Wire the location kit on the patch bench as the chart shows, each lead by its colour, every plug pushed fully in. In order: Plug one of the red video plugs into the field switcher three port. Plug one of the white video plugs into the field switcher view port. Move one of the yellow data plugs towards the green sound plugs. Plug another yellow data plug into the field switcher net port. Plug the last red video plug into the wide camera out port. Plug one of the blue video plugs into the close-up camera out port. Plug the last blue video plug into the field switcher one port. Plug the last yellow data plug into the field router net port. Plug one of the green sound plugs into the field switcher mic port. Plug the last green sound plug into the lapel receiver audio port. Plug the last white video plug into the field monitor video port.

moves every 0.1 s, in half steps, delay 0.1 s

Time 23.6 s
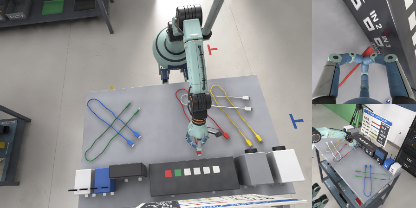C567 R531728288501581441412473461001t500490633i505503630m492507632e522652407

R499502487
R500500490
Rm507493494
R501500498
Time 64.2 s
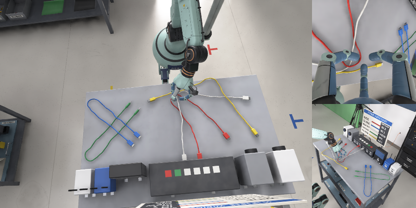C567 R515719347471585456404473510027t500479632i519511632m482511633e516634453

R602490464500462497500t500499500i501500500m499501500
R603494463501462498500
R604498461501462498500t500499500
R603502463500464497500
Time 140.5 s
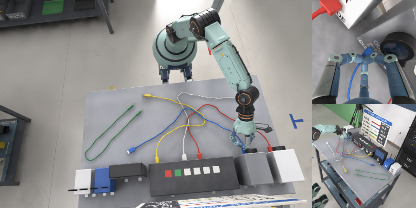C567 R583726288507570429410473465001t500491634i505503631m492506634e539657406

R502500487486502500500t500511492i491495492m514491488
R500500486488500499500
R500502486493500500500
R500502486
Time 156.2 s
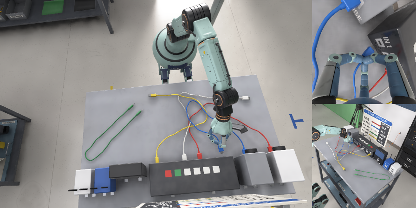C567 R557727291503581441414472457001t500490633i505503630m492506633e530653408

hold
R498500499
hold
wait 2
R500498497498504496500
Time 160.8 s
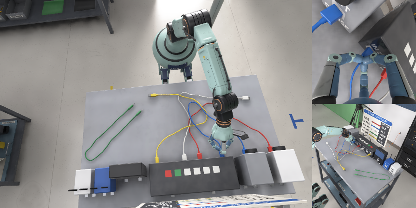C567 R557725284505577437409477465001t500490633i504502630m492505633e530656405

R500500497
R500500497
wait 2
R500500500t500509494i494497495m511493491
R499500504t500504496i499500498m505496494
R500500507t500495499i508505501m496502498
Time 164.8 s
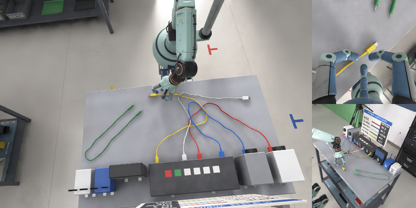C567 R487730361452588498452476584023t500480631i516509631m483510631e519636440

R490506500t500502502i500500502m501500502
R490506500499502502500t500501500i498499500m502499500
R490506500t500500501i501501502m500500502
R490506500
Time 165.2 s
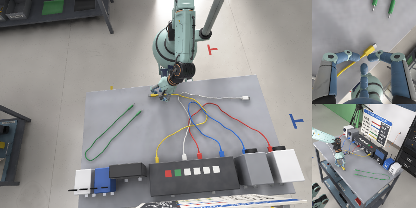C567 R485731361451587498453476585020t500481632i515509632m485509632e519636439

R491506499
R493508500
R493508500
R494506501
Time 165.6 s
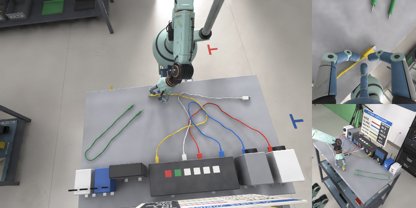C567 R483733361451587498453476585021t500481632i516509633m484509633e519637438

R497506500
R500506500
R500506500
R500504500
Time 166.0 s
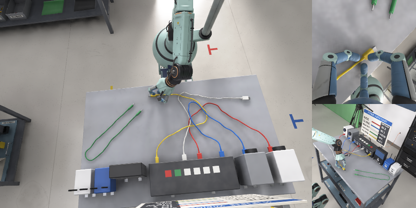C567 R483734361451587498453476585021t500481632i516509633m484509633e519637438

R500504500
R500506500
R500506500
R500500500
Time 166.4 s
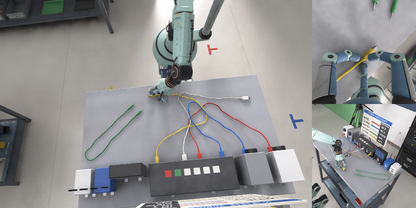C567 R483735361451587498453476585021t500481632i516509633m484509633e519637437

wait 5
Rt500501501i499499500m501499500
R500502500t500505501i496497500m504497500
Rt500505500
R500504500t500501499i498498499m502499499
R500506500t500503498i493496497m505497497
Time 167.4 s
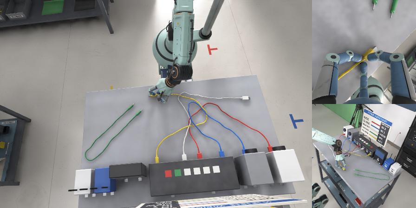C567 R483735361451587498453476585014t500486633i515509633m488507633e519637437

Rt500505496i490494494m508496494
R500508500t500507495i487493492m510495493
Rt500505497
Rt500506497i494497498m508495494
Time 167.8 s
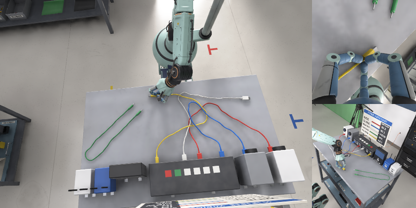C567 R483736361451587498453476585001t500490629i506503627m493505629e519637437

Rt500502500i498499501m503498499
Rt500503499i497498500m505497498
Rt500504498i495498498m506496496
R500502500t500506497i494497497m508495495
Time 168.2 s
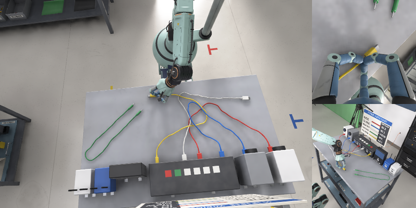C567 R483736361451587498453476585001t500490631i506503628m493504630e519637437

hold
hold
hold
R497500500
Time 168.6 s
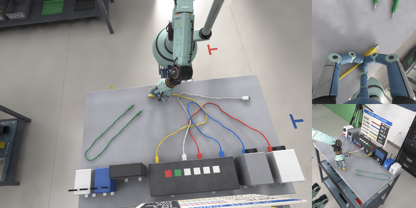C567 R483736361451587498453476585001t500490631i506503629m493504630e519637437

Rt500502498i498499499m504497497
R500498500t500496500i505503502m496502500
R500496500t500491502i510506504m491505502
R500492500t500490502i510507503m490506502
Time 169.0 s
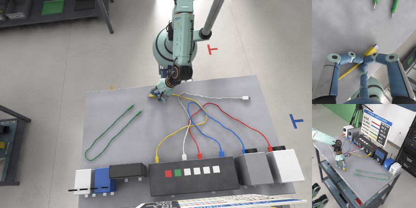C567 R483735361451587498453476585008t500487631i510505630m490506631e519637437

R501488498t500494501i507505502m493504502
R503490500
hold
hold
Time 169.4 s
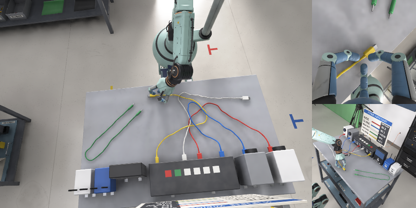C567 R483733361451587498453476585023t500480632i517510632m483510632e519637438

hold
R500498500t500501500i499499500m501499500
R500494500
R500490500
R497492500
R493500500
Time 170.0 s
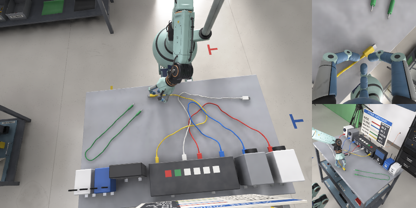C567 R483732361451587498453476585021t500481632i516509632m484509632e519636439

R491506499
R491508499
R494506501
R497506500
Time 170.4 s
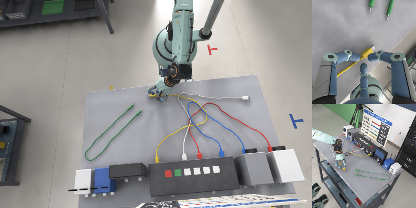C567 R482733361451587498453476585021t500481632i516509632m484509632e519637438

R498506499
R500506500
R500506500
R500506500
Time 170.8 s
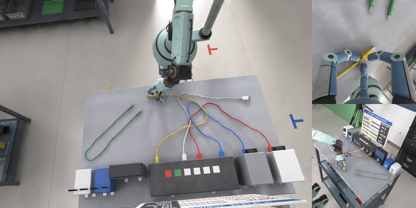C567 R481734361451587498453476585021t500481632i516509632m484509632e519637438

R500506500
R500506500
hold
R500500500
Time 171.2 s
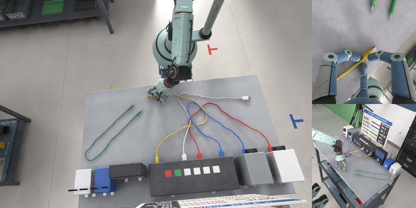C567 R481735361451587498453476585020t500482632i516509632m484509632e519637437

hold
Rt500500501
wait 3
R499502502t500505500i496498500m504498500
hold
R499504502t500500499i499500500m501500500
R500506500t500501498i496498498m503498498
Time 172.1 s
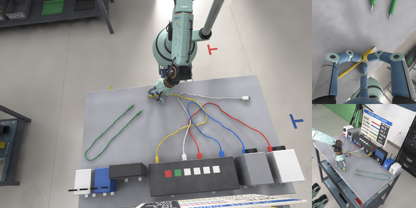C567 R481735361451587498453476585014t500486633i515508632m487507632e519637437

Rt500505497i492496496m507496496
R500506500t500508496i488493493m510494493
hold
Rt500506496i492495496m507496495
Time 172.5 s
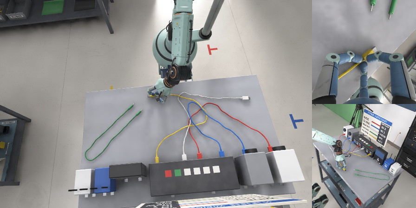C567 R481735361451587498453476585006t500488631i509505628m491505630e519637437

Rt500506496i495498499
Rt500506497
hold
hold
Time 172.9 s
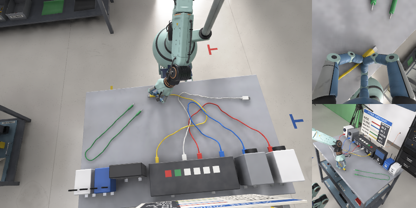C567 R481735361451587498453476585002t500489631i505503626m492506630e519637437

Rt500507496i496498499m508494495
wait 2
R492486494502496501500
R487466483502490501500
R484452457500478500500t500506496i497498499m507494495
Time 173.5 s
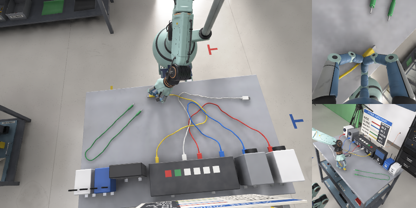C567 R480732360451587497451475583002t500489632i505503628m492507631e519637438

R487446429499468502500t500505497i498499500m506495496
R494454409499464502500
R498462400499462502500t500507496i497498499m507494495
R500468397499462502500i495498498m508494494
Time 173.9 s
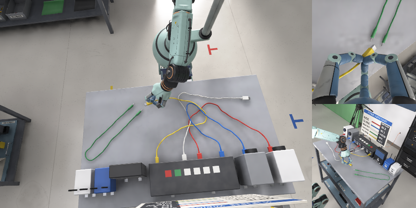C567 R478722341453587485431474568002t500489632i505503629m492506632e518639432

R503472396499464502500t500509495i494497497m509493493
R506476396497464500500i494497496
R507478401497466500500t500509494m510492492
R503482416497472500500i494496496
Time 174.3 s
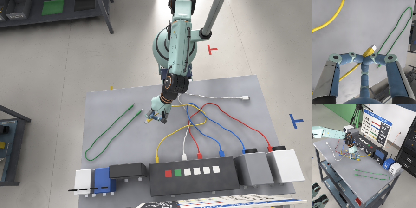C567 R480716319458586473416474548001t500490633i504503629m492507632e516644420

R500488434497478500500
R500494463
R501498488t500508495i495497497m509492493
Rt500507495i496498497m508493494
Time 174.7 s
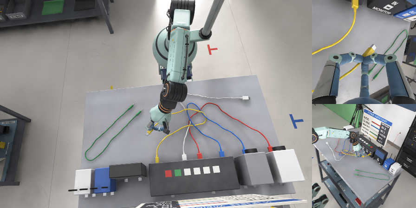C567 R480714310460586468412474540001t500490633i504502630m492507632e515647415

Ri496498498
Rt500507495m507493494
B500498500
B500494500
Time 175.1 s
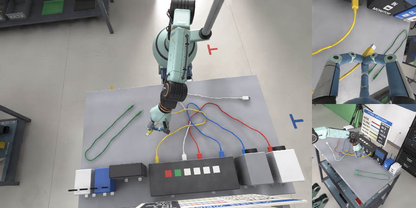C567 R480714310460586468412474540001t500490633i505503630m492507633e515647415

B500490499
B499486499
B499482499
B499478499
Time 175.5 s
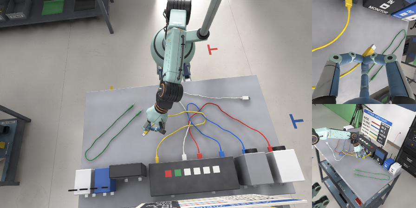C567 R474714309460586468412474540001t500490633i505503630m492507633e509647415

B499475499
B499472499
B498469498
B498467498
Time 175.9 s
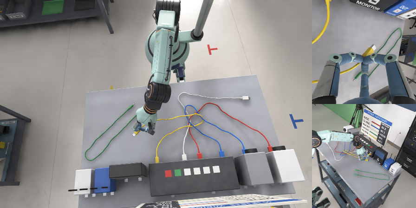C567 R461714309460586468412474540001t500490633i504503630m492507633e497647414

B498465498
B499464498
B499463498
B498462498
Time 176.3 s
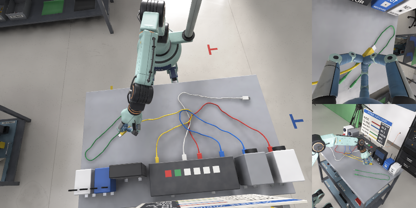C567 R444714308460586468412474541001t500490633i504502630m492507633e481647413

B498462498
B498462498
B499463498
B499464498
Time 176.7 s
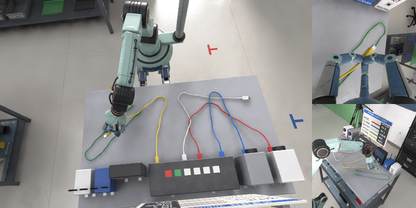C567 R427714308460586468413474541001t500490633i504503630m492507633e464647413

B498466499
B498468499
B499471498
B499473498
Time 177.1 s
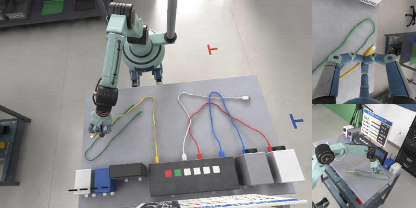C567 R412714308459586468413474542001t500490633i504503630m492507633e450647412

B499477499
B499480499
B499484499
B499488499
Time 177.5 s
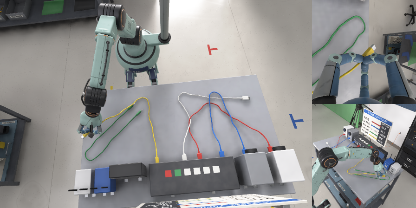C567 R402714307459586469413474542001t500490633i504503630m492507633e441647412

B500492500
B500495500
hold
hold
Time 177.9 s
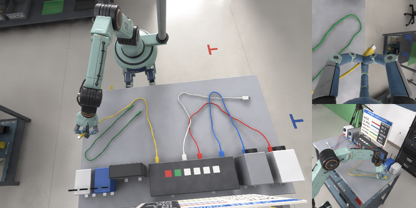C567 R400714307459586469413474542001t500490633i505503630m492507633e438647412

hold
hold
R500500500500498500500
R498498499500492500500
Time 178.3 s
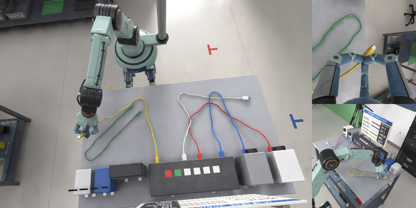C567 R400714307459586468413474542001t500490633i505503630m492507633e438647412

R496496495499484502500
R495498487498474503500
R495502479496464502500
R498510469496454502500
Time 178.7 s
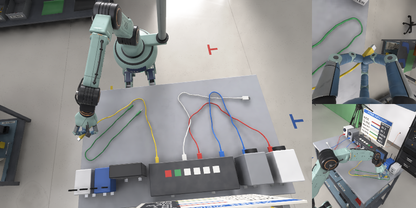C567 R399714304465585460407473525001t500490633i505503630m492507633e437646413

R500516458496446502500t500508495i495497497m508493494
R503528451497444505500
R508536444494444505500t500509494i494497496m509492492
R512538442495450504500t500510493i493496494m511492491
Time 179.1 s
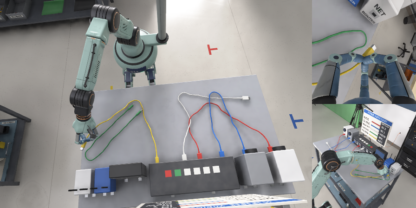C567 R401720294481582447406470487001t500490634i504503630m492507633e434649409

R513538440495456504500m511491491
R511530447495466504500
R507518459496476502500
R504508471
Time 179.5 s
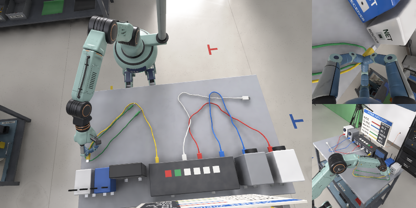C567 R403726282493581441413466464001t500490634i504503630m492507633e431656401

R501504478t500508495i496497497m508493493
R500502486
R500500490
Ri495497497
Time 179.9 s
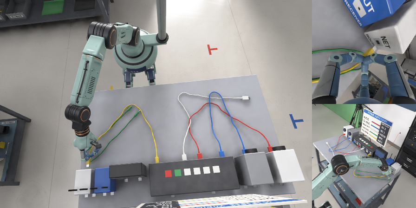C567 R403726279494580441413466463001t500491634i504503630m492507633e430658398

R500500497
R500500500500498500500
hold
R500500500500500500500
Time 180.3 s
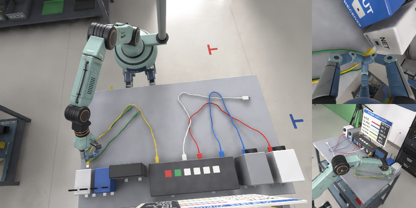C567 R403726279494580441413466463001t500491634i504503631m492507633e430658398

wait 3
R500500497500498500500
R500500493500494503500
R501500491500494503500
R501498491
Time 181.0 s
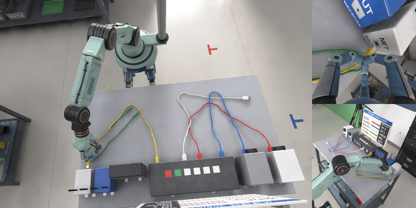C567 R403726278495580441415465461001t500491634i504503631m492507633e430659397

R500498493500498500500
R502500494
R501500496
R501500496
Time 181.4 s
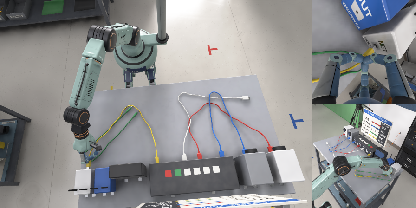C567 R404726276495581441415465460001t500491634i504503631m492507633e429661395

R499500494
R500500493
hold
R500500493t500509494i494497496m510492492
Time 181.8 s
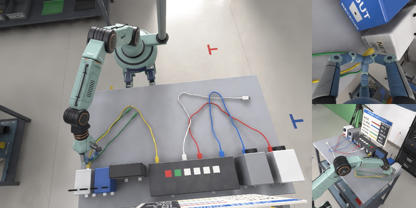C567 R404726275495581441415465460001t500491634i504503630m492507633e429661395

R500500493t500509493i493496495m511491491
R500500493t500510493i492495494m512491490
R500500493
R501500491
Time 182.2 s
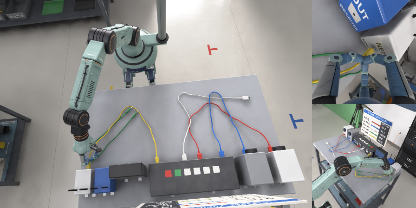C567 R404726274495581441415465460000t500491634i504503630m492507634e429662394

R500500500
hold
hold
hold
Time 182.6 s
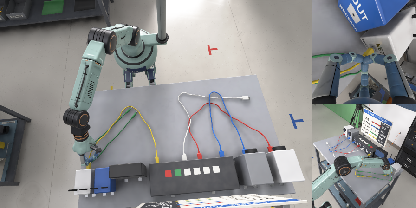C567 R404726274495580441415465460000t500491634i504503631m492507634e429662394

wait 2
R500500497497500500500t500508494i495497496m509493492
R499500494m509492492
R499500492496500499500t500509494i494496496m510492492
R498500489494500501500t500510493i493496495m511492491
